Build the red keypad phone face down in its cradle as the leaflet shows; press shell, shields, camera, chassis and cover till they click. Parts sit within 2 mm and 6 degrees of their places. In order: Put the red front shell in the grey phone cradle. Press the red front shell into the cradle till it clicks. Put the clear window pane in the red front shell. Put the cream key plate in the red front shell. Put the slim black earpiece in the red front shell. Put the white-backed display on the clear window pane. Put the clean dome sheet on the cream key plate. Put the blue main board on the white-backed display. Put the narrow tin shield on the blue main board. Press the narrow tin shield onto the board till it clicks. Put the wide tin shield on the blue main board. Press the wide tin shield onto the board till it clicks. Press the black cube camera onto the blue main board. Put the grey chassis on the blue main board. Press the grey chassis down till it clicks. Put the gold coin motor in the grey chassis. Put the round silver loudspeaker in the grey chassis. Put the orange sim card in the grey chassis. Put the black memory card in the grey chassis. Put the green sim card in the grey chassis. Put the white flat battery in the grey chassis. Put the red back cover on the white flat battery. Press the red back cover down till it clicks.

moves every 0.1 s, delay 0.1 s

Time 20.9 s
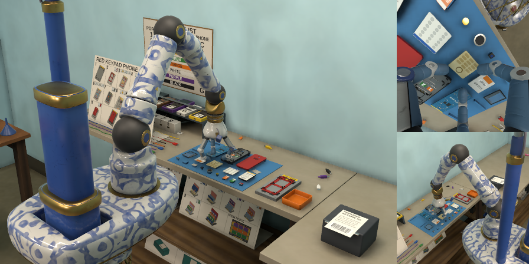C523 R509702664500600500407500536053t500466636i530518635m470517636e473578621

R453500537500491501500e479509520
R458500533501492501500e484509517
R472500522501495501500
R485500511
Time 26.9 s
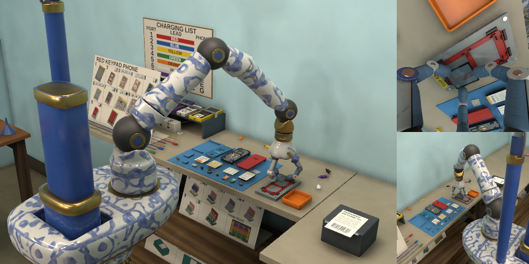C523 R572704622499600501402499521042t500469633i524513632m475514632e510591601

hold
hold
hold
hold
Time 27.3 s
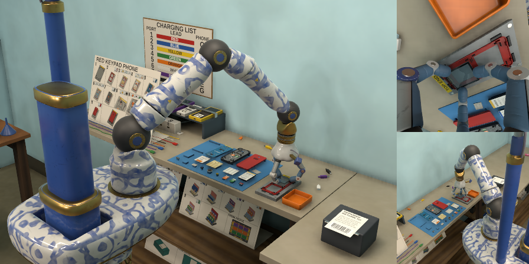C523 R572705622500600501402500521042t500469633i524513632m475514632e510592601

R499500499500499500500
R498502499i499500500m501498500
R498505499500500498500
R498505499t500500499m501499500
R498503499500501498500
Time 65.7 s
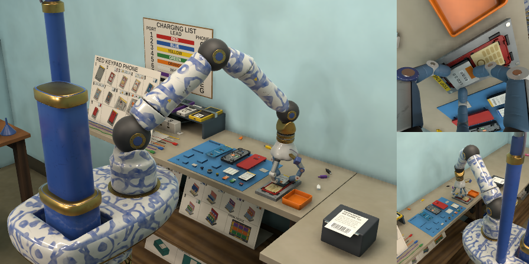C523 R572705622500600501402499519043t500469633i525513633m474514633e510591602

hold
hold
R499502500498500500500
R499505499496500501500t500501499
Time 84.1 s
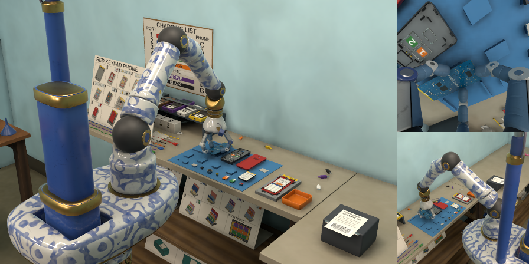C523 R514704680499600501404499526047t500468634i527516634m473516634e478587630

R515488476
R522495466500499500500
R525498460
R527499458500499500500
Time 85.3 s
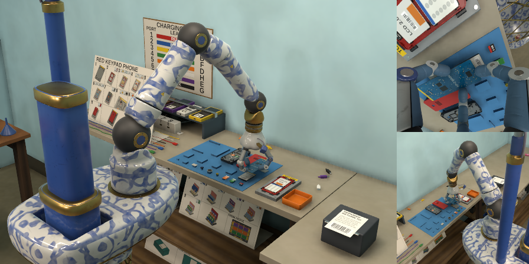C523 R549701631499600501402499522047t500468634i527516634m473516634e496581605

R528501458500498499500
R526501460e518510487
R521504468500499500500e516511492
R514507477
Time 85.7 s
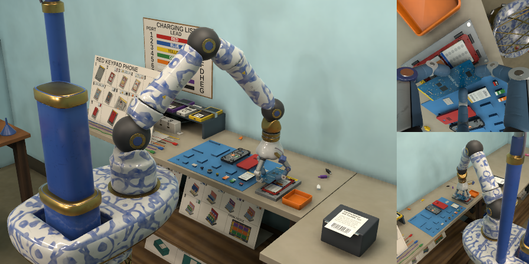C523 R561702614499600501402499519047t500468634i527516634m473516634e503583598

R507507487
R502505495
R500503499
hold
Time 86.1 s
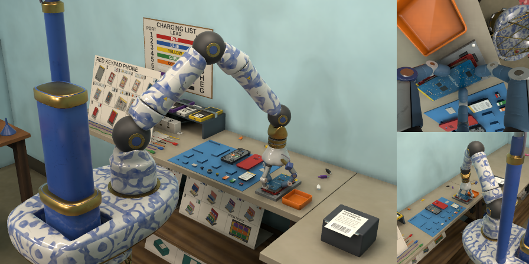C523 R563704611499600501402499519047t500468634i527516634m473516634e506585597

hold
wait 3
R498500500
hold
hold
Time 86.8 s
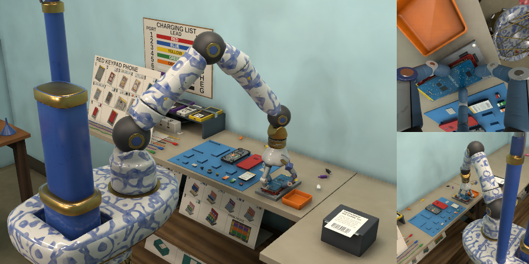C523 R563705611499600501402499519047t500468634i527516634m473516634e506585597

hold
R499503499
R498505499500501500500
R499505499
R499503499500501500500
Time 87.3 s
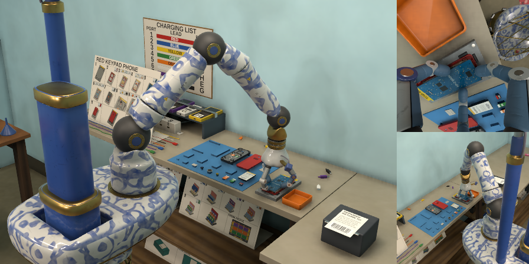C523 R563706611499600501402499520047t500468634i527516634m473516634e506586597

hold
Rt500504497i496497497m505497496
hold
hold
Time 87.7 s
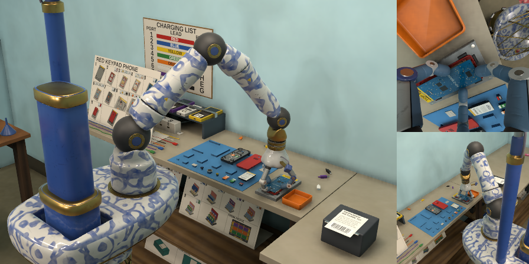C523 R563706611499600501402499521047t500468633i527515633m473516634e506586597

R499498499t500504498i496498498m504497498
R499496499t500502501i499500501m501499501
Rt500499503i503502503m498501503
Rt500497504i504502504m496501504
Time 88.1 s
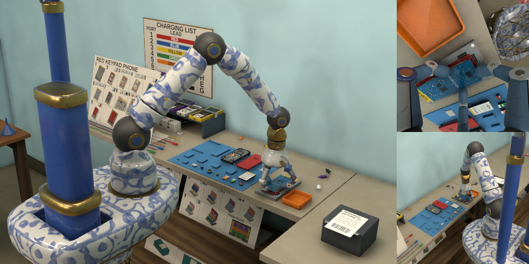C523 R563706611499600501402499521047t500468633i527516633m473517634e506585597

R500498499
R500497499t500497501
R499497499t500499500
R499497500
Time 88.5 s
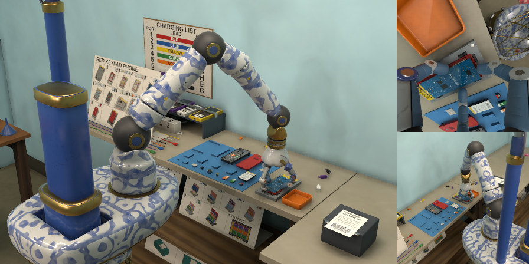C523 R563705611499600501402499521055t500465637i530518637m469517637e505585597

hold
hold
hold
R499500499500503500500t500504496i496498495m504498495
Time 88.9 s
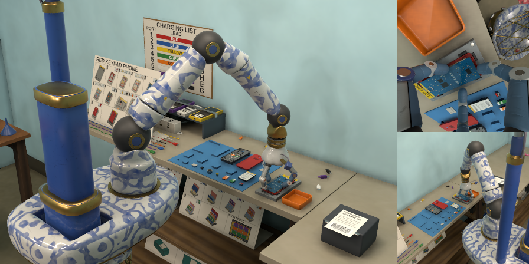C523 R563704611499600501402499521055t500465636i530518637m469517637e505585597

R500500500500508499500t500506498i493496498m507496498
R500500501499518499500t500501499i499500498m501500498
R501500502499528499500t500503500i497498499m503498499
R502500503499535498500t500509496i488493492m512493492
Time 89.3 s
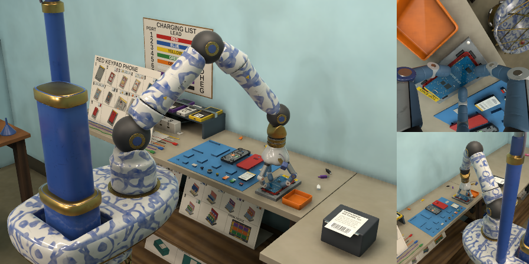C523 R563704612500600500411500546046t500468634i526515634m473515634e504585600

R502500503499539497500t500501499i502501500m499501500
R502500503499541496500i504502500m497502500e496508523
R502500503500541496500t500495500i507504502
R502499504500541497500t500498500
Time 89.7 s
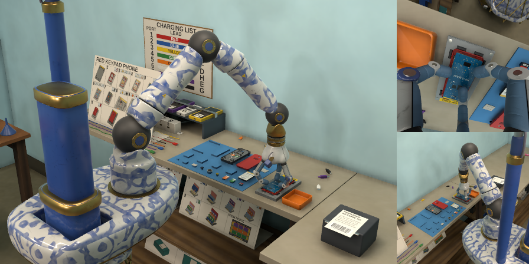C523 R564704614504600498454504589044t500470633i526515632m474515633e502586607

R502499503500541497500
R502500503501538496500e496510522
R502501503501532496500
R501501502500522498500
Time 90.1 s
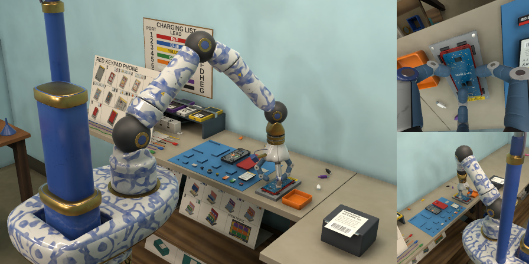C523 R566704616507600496509503600046t500469633i527515632m473515633e499588615

R500500500500511499500
R499500499500504499500
hold
hold
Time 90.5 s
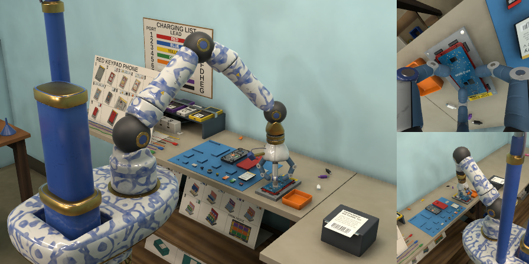C523 R566704616507600495520503598046t500469633i527515632m473515633e498589616

hold
R500503499
R500506500
R499505500
R499503499
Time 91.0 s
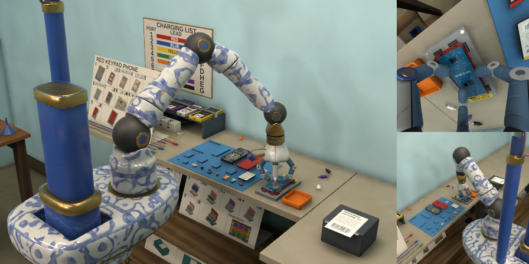C523 R566706616507600495519503598046t500469633i527515632m473515633e499590617

hold
R500501499
R501500498
hold
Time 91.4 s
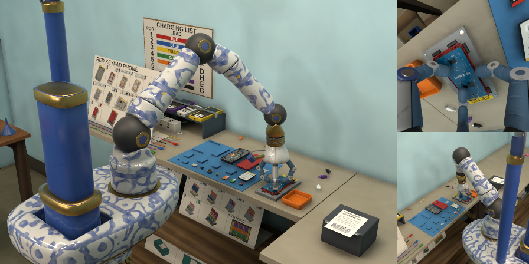C523 R566706616507600495519503598046t500469633i527515632m473515633e500590616

R500500498
R500500498
hold
hold
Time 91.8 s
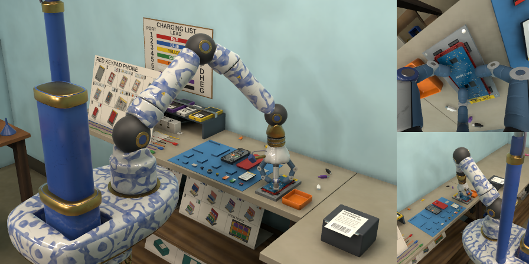C523 R567706615507600495519503598046t500469633i527516632m473515633e500590616

hold
R498499500
R498496500
R499492500
R499487499
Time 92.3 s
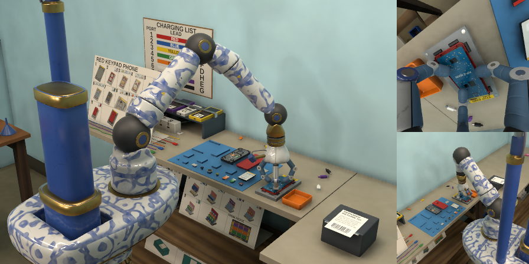C523 R566705616507600495519503598046t500469633i527516632m473515633e499589616

R499484499
R499486499
R499490500
hold
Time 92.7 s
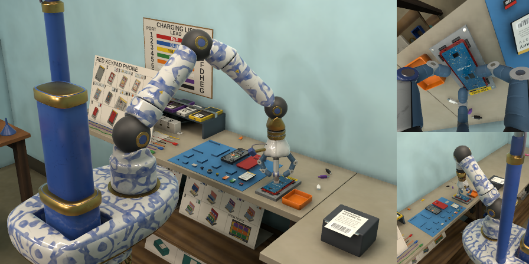C523 R566699616507600495519503598046t500469633i527516632m473515633e496586615

hold
hold
R496503495
R492506491
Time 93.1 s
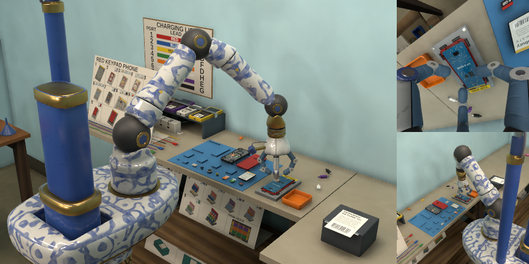C523 R566699616507600495519503598046t500469633i527516632m473515633e496586615

R489509489
R487511488
R491510491
R496507496
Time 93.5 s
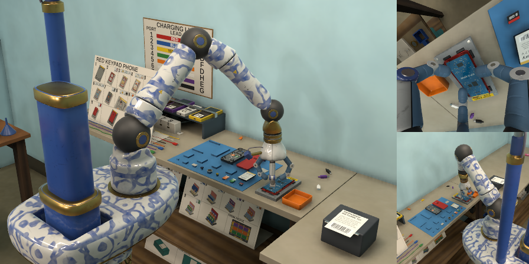C523 R562703611507600495519503598046t500469633i527516632m473515633e497585613

R499504499
hold
hold
hold
R500503500
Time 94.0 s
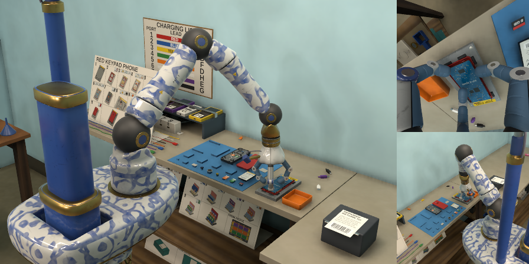C523 R562704611507600495519503598046t500469633i527516632m473515633e497586613

R500506500
R499505499
R499503499
hold
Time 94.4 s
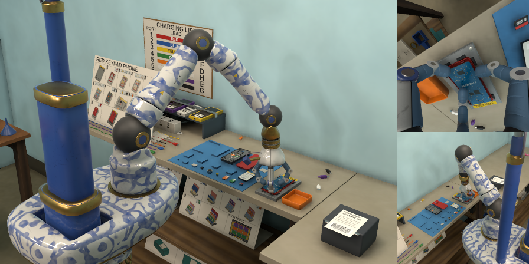C523 R562706611507600495519503598046t500469633i527516632m473515633e498587613

R501501498
R501500497
R501500497
R501500498
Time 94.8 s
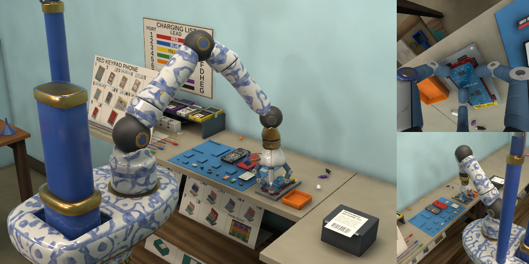C523 R562706610507600495519503598046t500469633i527516632m473515633e499587613

R501500498
hold
hold
R498500500
